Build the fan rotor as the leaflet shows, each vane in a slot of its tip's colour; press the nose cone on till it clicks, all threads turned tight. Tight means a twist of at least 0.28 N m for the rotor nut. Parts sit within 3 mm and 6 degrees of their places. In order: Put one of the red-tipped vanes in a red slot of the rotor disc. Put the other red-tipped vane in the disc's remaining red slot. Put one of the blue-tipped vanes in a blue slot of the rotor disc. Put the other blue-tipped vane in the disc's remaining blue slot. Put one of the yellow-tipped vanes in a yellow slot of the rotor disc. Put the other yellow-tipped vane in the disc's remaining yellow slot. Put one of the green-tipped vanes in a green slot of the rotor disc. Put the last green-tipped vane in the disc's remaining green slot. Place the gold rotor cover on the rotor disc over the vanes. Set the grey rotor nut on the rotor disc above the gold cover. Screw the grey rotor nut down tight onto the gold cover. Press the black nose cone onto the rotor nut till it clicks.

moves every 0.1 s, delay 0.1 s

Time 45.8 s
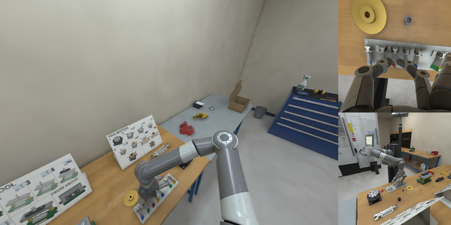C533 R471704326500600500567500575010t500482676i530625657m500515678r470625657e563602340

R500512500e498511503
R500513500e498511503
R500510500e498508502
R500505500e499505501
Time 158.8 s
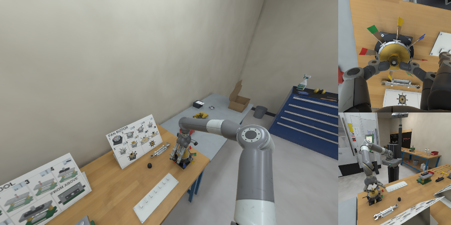C533 R528689401500600500446500416021t500477658i530618662m500521661r470620661e582583326

R500500500500446500500
R502500500501447500500e517525502
R501500500501447500500i500501499
R501501500500446500500e513526502
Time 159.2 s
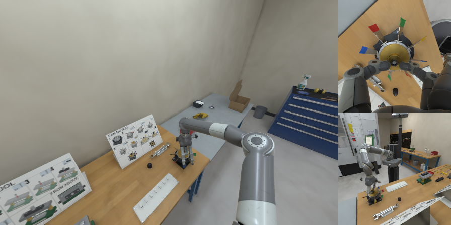C533 R528689401500600500526500404020t500477658i530624657m500521661r470624657e589594327

R500501500500446500500
R500501501500447500500e509528503
R500500500500447500500
R500501501500446500500e506526502
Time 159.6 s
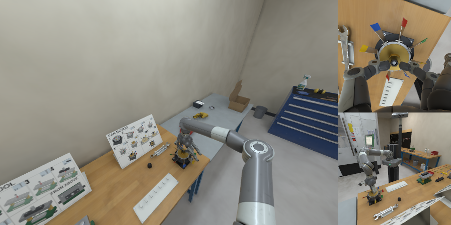C533 R528689401500600500589500455020t500477658i530624657m500521661r470624657e594605328

R500500501500446500500e505528502
R500500500500447500500
R500500500500447500500e501524502
R499500500500447500500e499527503
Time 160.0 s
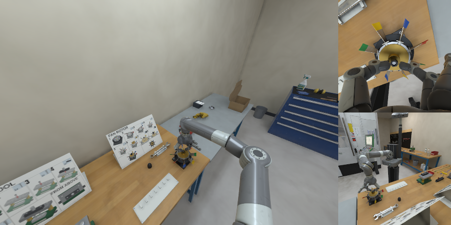C533 R528689401500600500593500536020t500477658i530624657m500521661r470624657e596617329

R499501501500446500500
R500501501500446500500
R499501500500447500500e497527501
R499500500500447500500e495531501
